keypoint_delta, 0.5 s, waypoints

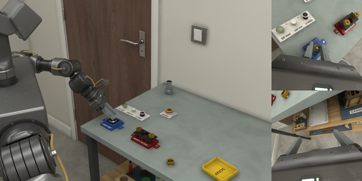R 77 932 896, 23 68 70, 79 29 -54, 110. L -115 832 1365, 65 76 -4, -6 0 -100, 24. Base. Camera 1699, -1 46 89, 100 2 0

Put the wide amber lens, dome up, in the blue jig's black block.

R500500500 L499505500500500505499500496 B500500500
